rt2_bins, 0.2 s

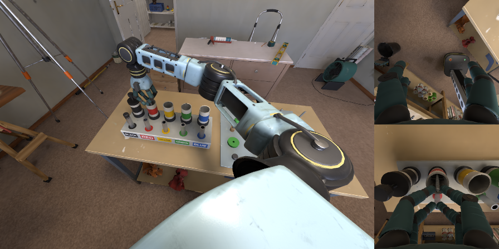R 599 -154 190, 0 0 -100, -71 -71 -1, 8, tips 18 -9 132, 19 14 132, -19 7 131, -19 -9 131. L 442 362 323, 0 0 -100, 0 -100 0, 112, tips 19 66 131, 19 -66 131, -19 -66 131, -19 66 131. Base. Head -35 52. Camera 116 -43 590, 50 -36 -79, -58 -81 0

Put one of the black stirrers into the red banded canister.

0 128 128 135 128 128 128 178 128 118 127 128 136 127 128 137 128 128 119 128 128 128 128 128 128 128 0 128 128 128 128 128 128 128 128 128 128 128 128 128 128 128 128 128
